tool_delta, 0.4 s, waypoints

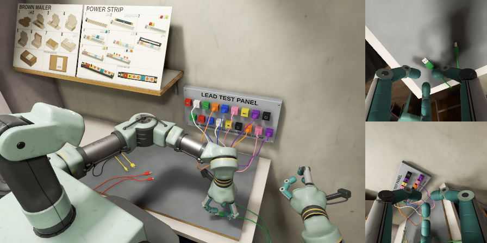R 331 595 546, 16 12 98, -2 99 -12, 20, tips 0 -18 133, 16 9 133, -15 9 133. L 94 745 537, 0 100 0, 39 0 92, 25, tips 0 20 133, 18 -10 133, -18 -10 133. Base. Camera 799, -3 56 83, 100 6 0

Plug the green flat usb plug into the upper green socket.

R500500500500500500501t500501500i500500500m500500500 L514507540500500538501i500500500m500500500
